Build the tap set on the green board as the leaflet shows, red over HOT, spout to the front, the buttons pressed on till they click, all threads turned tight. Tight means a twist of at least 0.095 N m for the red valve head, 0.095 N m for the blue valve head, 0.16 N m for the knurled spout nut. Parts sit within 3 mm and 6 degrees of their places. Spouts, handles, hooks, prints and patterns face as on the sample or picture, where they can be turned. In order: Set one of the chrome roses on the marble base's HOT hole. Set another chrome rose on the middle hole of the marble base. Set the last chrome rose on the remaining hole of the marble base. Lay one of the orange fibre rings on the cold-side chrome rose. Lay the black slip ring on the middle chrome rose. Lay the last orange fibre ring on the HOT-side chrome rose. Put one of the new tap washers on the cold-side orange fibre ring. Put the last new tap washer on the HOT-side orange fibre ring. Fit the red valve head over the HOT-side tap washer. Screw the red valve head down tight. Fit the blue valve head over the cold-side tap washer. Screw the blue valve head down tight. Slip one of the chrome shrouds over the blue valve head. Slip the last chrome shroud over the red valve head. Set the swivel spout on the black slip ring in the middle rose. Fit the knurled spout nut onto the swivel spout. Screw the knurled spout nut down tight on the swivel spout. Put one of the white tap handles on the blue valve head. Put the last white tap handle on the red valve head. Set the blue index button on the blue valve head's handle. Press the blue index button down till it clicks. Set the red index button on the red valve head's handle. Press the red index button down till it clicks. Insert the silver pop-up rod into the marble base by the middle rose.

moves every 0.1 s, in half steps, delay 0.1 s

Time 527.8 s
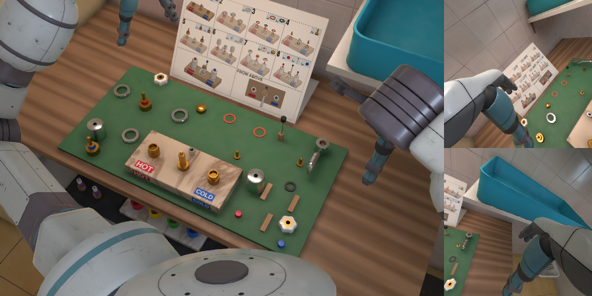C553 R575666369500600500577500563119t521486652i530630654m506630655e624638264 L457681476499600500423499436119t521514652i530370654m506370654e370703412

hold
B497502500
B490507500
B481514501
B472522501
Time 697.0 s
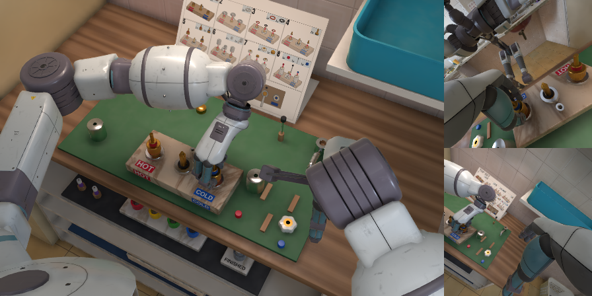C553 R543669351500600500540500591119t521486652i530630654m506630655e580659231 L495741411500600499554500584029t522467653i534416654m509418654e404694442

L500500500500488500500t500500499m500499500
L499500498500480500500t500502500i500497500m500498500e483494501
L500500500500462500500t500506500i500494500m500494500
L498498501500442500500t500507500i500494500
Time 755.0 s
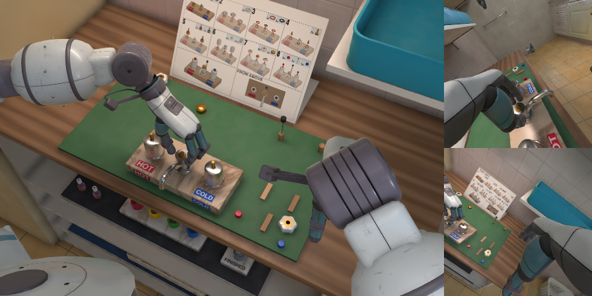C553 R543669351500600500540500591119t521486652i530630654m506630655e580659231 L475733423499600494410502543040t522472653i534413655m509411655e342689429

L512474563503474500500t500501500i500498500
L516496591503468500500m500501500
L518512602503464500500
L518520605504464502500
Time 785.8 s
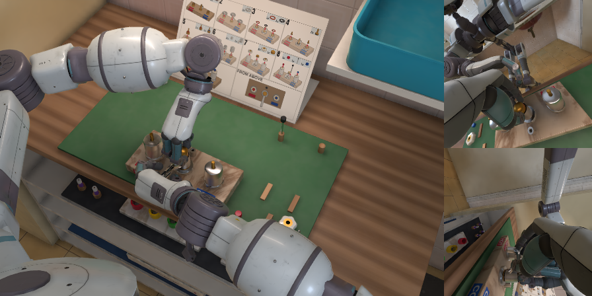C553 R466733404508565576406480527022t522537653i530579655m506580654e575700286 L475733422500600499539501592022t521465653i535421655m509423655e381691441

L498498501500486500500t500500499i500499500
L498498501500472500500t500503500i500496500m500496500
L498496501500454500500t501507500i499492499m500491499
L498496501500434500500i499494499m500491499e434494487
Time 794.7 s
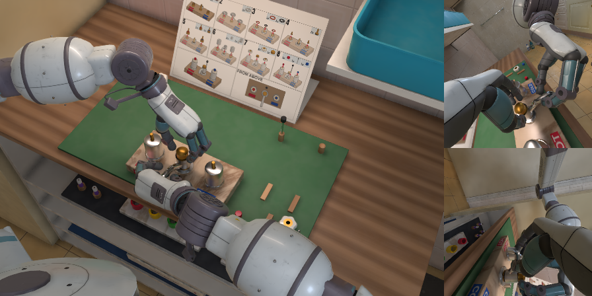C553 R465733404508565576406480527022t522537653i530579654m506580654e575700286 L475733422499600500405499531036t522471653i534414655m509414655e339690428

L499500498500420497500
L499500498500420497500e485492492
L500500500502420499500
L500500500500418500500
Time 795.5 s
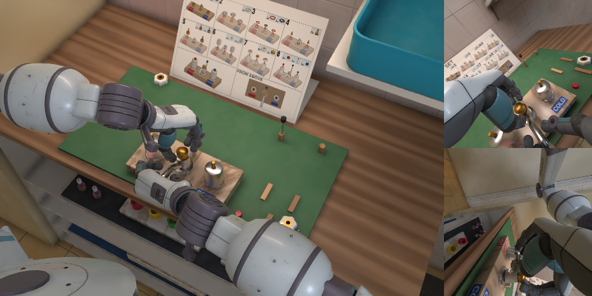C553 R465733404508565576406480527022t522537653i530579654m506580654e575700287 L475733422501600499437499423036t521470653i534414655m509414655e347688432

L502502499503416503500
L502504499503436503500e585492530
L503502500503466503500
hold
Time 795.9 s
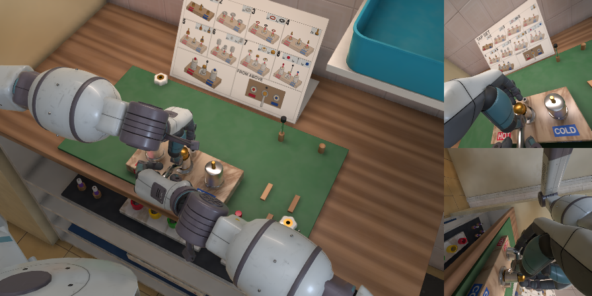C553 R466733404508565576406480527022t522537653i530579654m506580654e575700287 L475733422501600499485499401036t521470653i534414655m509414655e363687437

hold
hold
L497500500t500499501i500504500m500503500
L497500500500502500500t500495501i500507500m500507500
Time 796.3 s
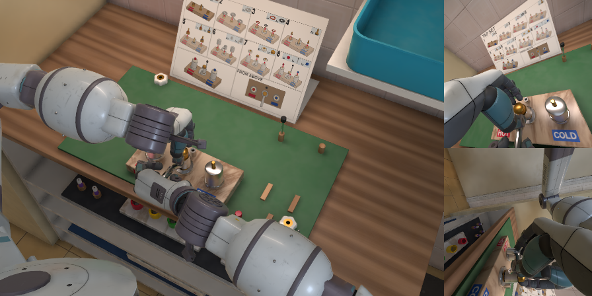C553 R465733404508565576406480527022t522537653i530579654m506580654e575700287 L475733422500600500486500401036t521470653i534414655m509414655e364687438

Lt500492501m500510500
L500500500500504500500t500493500i500506500m500506500
L500500500500512500500t500498500i500503500m500502500
R500500500 L500500500500522500500t500493498i499504499m500501499
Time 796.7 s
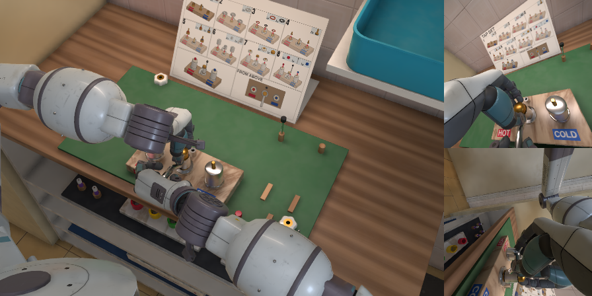C553 R466733404508565576406480527022t522537653i530579654m506580654e575700287 L475733422500600500484500401023t522466654i534421655m509423655e362687437

L500500500500540500500t501484495i498507497m499505497
L500500500499558498500t502476492i498511496m499509495
L498500501499576498500
L501498502500590497500t503477493i498512496m500510496
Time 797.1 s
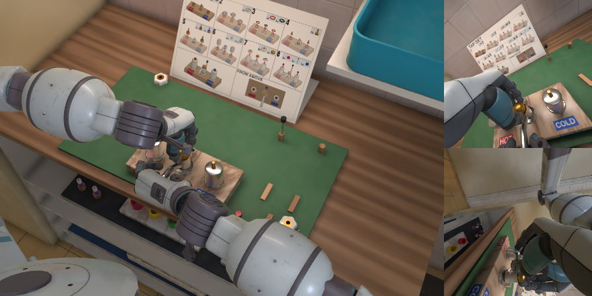C553 R465733404508565576406480527022t522537653i530579654m506580654e575700287 L475733422499600500452499412020t521463653i534422654m508423654e349688432

L501498502500592497500t502478493i498513496
Ri500499500 L503498500499588496500
L503496497497584497500t499485496i498511497m501504499
L503496495497582497500t498484496i497512497
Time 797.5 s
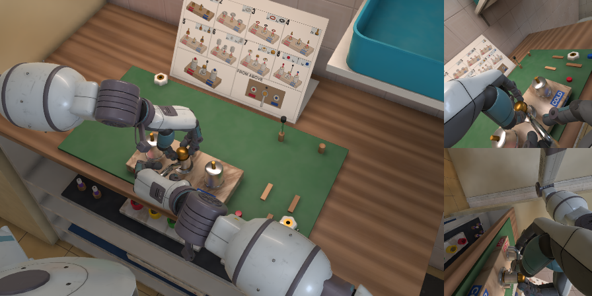C553 R465733404508565576406480527023t522537653i530581655m506580654e575700287 L474734423499600501409499459018t524462653i535420655m507427653e336690426

Ri500497500 L506496492499580498500t498483495i497515496m501502499e497496500
Ri500497500 L505498493499580498500t500480494i497517495m501505498e513494510
L504498492497580500500i497516495
Ri500495499 L502496490497582500500t501478493i496517495m501506498
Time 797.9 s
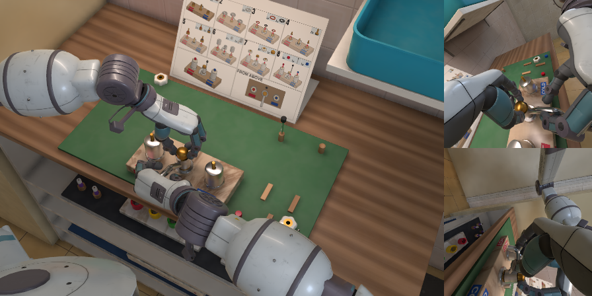C553 R465733404508565576406480527023t522537653i530581655m506580654e575700287 L475734424500600501401500515017t522461653i535420655m508428653e338689427

L501496489498588501500t501480494i496516495m501503499
Ri500497499 L499496490498596501500t502481494i497517495m501501500
Ri500501500 L501496492500602503500t504484495i498514496m501501499e592500541
Ri500502500 L499498493500606503500t505485496i498513496m501501499
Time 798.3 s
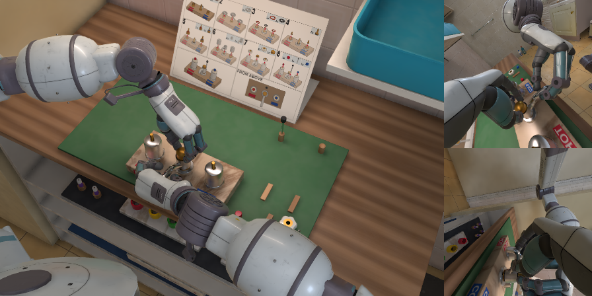C553 R466733404509565576406480528021t522537653i530577654m506580654e575700286 L476734423502600500431501572015t518461653i535421655m508428653e352690433

L498496494501610504500t506487497i497512497e613498538
L498496494501612504500t506488497m500501500
L496496495501606504500e607498525
L495498497503588503500t506488497i497511496m500499500
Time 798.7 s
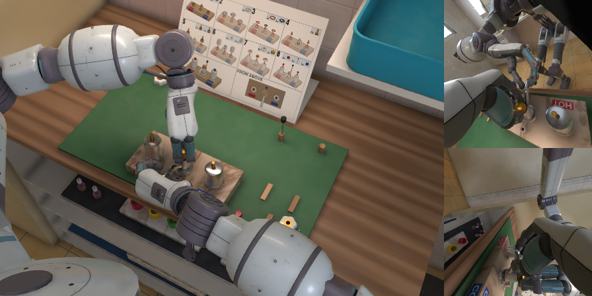C553 R466733404508565576406480528022t522537653i530579655m506580654e575700286 L476734422502600499502501600016t519461653i535421656m508428653e374691440

L493498498503564503500t506489497
L493498501503534503500t505490498i497511497m501498501
Lt506489497i497513496
Lt506486496i497515495m501500500
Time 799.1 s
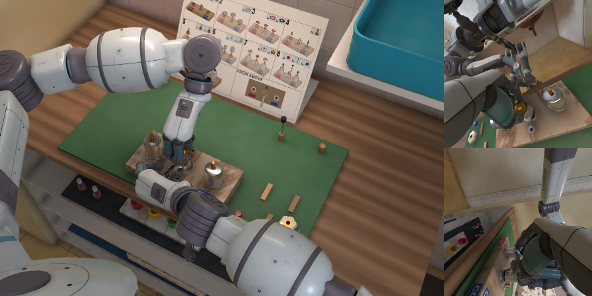C553 R466733404508565576406480527022t522537653i530579655m506580654e575700286 L476734422502600499539500592017t519462653i535420655m508428653e381691441

L493498501501500504500i497513496
hold
L498500501500500500500m501499500
hold
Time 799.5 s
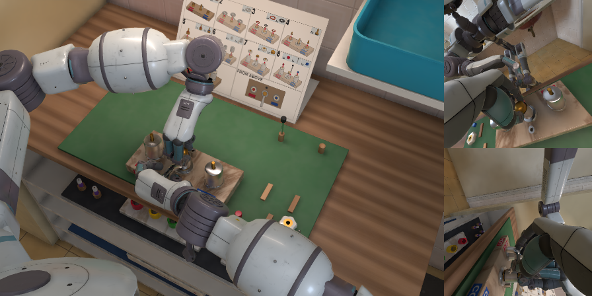C553 R466733404508565576406480527022t522537653i530579655m506580654e575700286 L476734422501600499539501592017t519462653i534421655m508428653e382691441

hold
hold
hold
L500500500500500500500
hold
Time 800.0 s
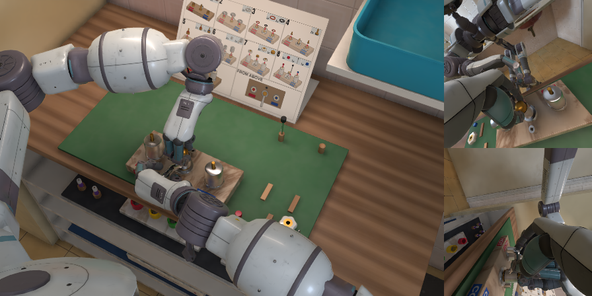C553 R466733404508565576406480527022t522537653i530579655m506580654e575700286 L477734422502600498539501592017t521462653i534420655m509428653e382691441

hold
Lt504487497m500498501
L497500500t503492498i498509498m500499501
R502500499 L493498501503500503500t500499500i500502500m500499500
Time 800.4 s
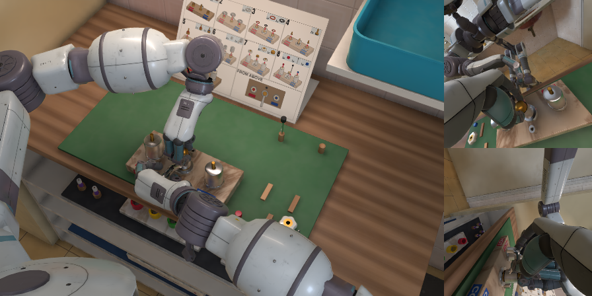C553 R466733404508565576406480527022t522537653i530579655m506580654e575700286 L477734422502600498539501592017t521462653i534420655m509428653e382691441

L491496502504498505500t500500499i500499500
Lt501500500
L494498502500494500500t501500500i500499500m500500499
L494498502500486500500t501500500i500498500m500500499
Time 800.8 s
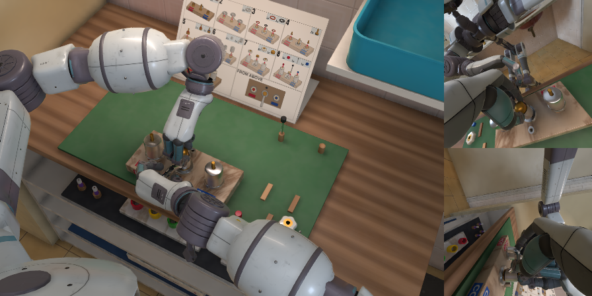C553 R466733403508565576406480527022t522537653i530579655m506580654e575700286 L476733422500600500538500592021t520464653i534419655m509426653e381691441

L494496502500472500500t501503500i500496500m500497500
L497496503500454500500t502507499i500494499m501489500
L497496503498432501500t502507499i500496499m501487500e438494489
L497496500498410501500t501504500m500489501
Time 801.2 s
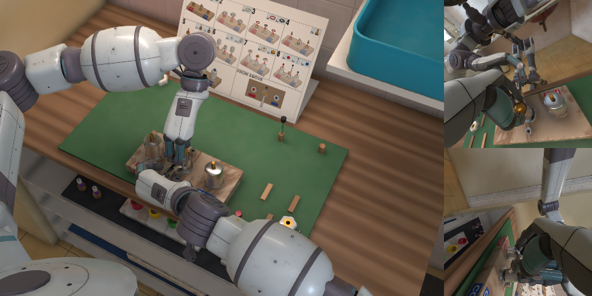C553 R466733403508565576406480527022t522537653i530579655m506580654e575700286 L476733422500600500514500599032t521469653i534414655m509419653e373691440

L497498500499396498500t500500501m500497501
L497498500499390498500i499501500e387494465
L498498501499390498500m500502500
L500498500500396497500
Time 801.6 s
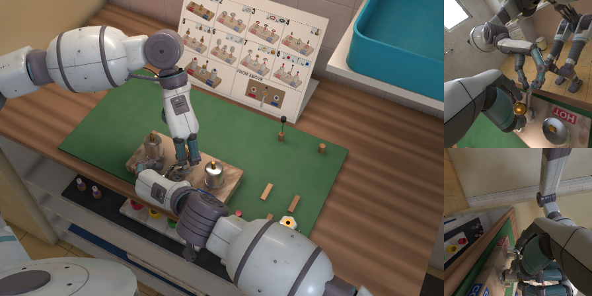C553 R466733403508565576406480527022t522537653i530579655m506580654e575700286 L475732422498600500443499582037t522471653i534414655m509413654e352689434

L499502498499402496500
L497500500499410496500
L497500500499416496500
L500500500500420497500
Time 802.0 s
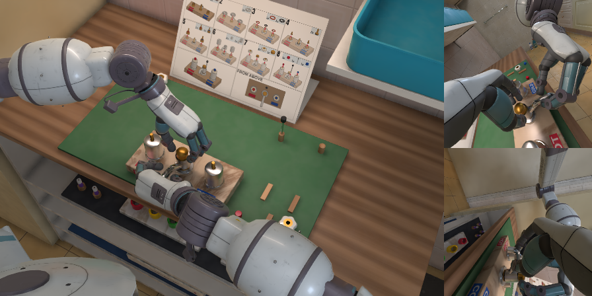C553 R466733403508565576406480527022t522537653i530579655m506580654e575700286 L475733422499600500404499527036t522470654i533414655m509413654e338689427

L500500500499420498500
L500500500500420500500
L499500498502420499500
L500500500502418499500e523494515
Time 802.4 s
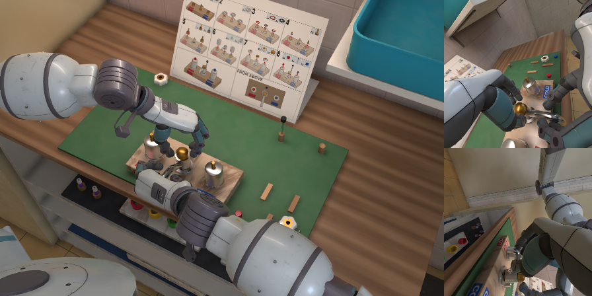C553 R466733403508565576406480527022t522537653i530579655m506580654e575700286 L475733422499600499404499470036t522470654i533414655m509413654e336689426

L500500500502414499500
L500500500501408502500
L502502499501404502500e593492545
L503504500501408502500
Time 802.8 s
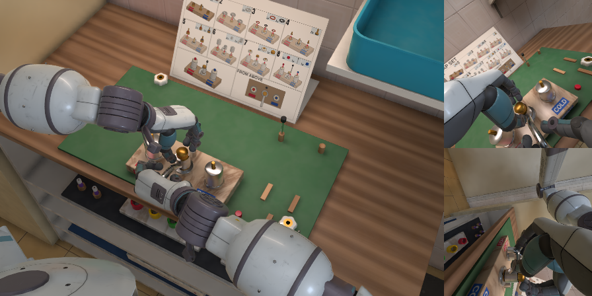C553 R466733403508565576406480527022t522537653i530579655m506580654e575700286 L475733422500600499441499419036t521470653i533414655m509413654e349688432

L502504499503420503500
L500502500503446503500
L500500500503476503500
L500500500501494502500
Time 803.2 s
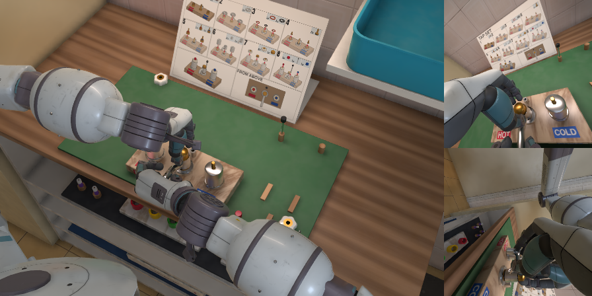C553 R466733403508565576406480527022t522537653i530579655m506580654e575700286 L475733422501600499485500401035t522470653i533414655m509413654e363688437

hold
Lt500499500
Lt500496500i500504500m500503500
Lt500493500i500507500m500507500
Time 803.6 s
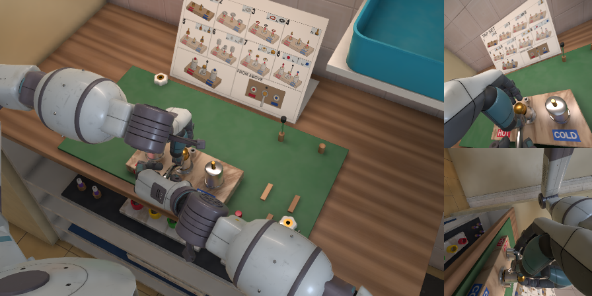C553 R466733403508565576406480527022t522537653i530579655m506580654e575700286 L475733422500600500486500401035t522469654i533414655m509413654e363688437

L499500498500502500500t500495500i500510500m500510501
Lt500500499i500505500m500506501
L500500500500508500500t500501499i500505500m500504500
R500500500 L501502502500518500500t500494499i500503499m500502499
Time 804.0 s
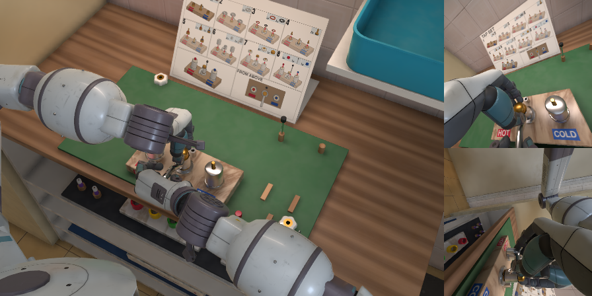C553 R466733403508565576406480527022t522537653i530579655m506580654e575700286 L475733422500600500484500401024t522466653i533422655m509422655e363688437

L500500500500534500500t501484497i499507498m499506497
L499500498500550500500t502476494i499510497m499509496e435498479
L500500500499570498500t502475492i498511496m499510495
L500500500499586498500i498512496m500511495
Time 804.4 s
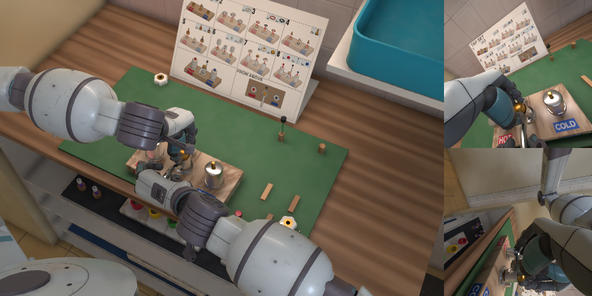C553 R466733403508565576406480527022t522537653i530579655m506580654e575700286 L475733422499600500457500410020t522464653i534423655m508423654e351688433

L501498502500592497500
L503498500499588496500t501477493i498514496
L503498497499584496500t499478493m501509496
L505496496497582497500
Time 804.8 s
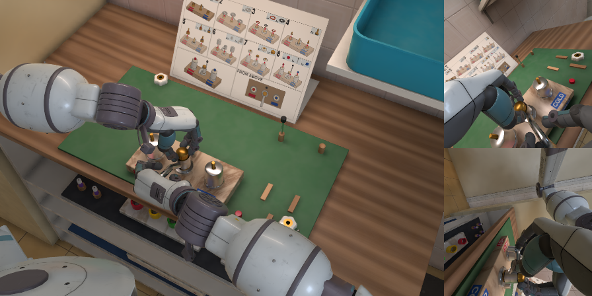C553 R465733404508565576406480527023t522537653i530581655m506580654e575700286 L474734423499600500412499453018t526462653i535421655m507427653e336689426

Ri500497499 L506496495499580498500t496479493m501505497
Ri500496499 L505498493499578498500
L505496493497564500500t496480494m501505498e515494511
Ri500495499 L505496490497544500500
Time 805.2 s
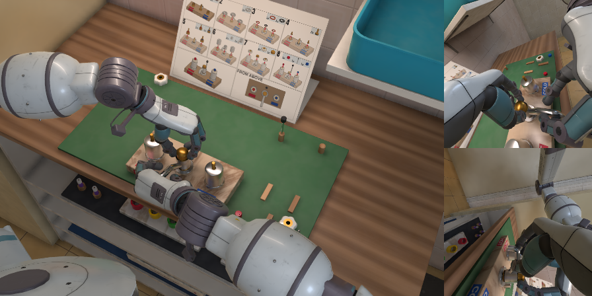C553 R466733404508565576406480527023t522537653i530582655m506580654e575700286 L475734423500600501400500507017t525462653i536421656m507428652e336689426

L504496489497532500500
Ri500495499 L502496490498528501500t496480494i496514495m501501500
Ri500497500 L502496493498528501500t498481494i496514495m501500500
Ri500501500 L502498493498528501500t501483495i496512496
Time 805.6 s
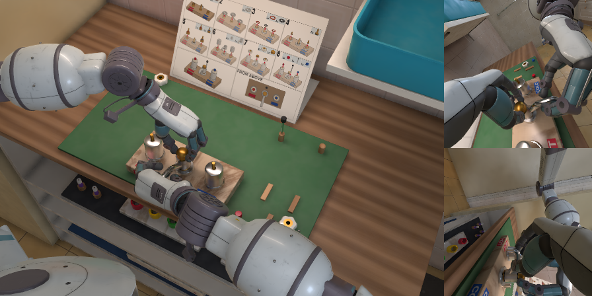C553 R466733403508565576406480528021t522537653i530577654m506580654e575700286 L475734423501600501405501530017t520463653i535422655m508428653e339689428

L502496496498528501500t502484496i497511497m501501500
Ri500502500 L502496496498526501500
L502498496500544503500i497513496
L502498496500574503500
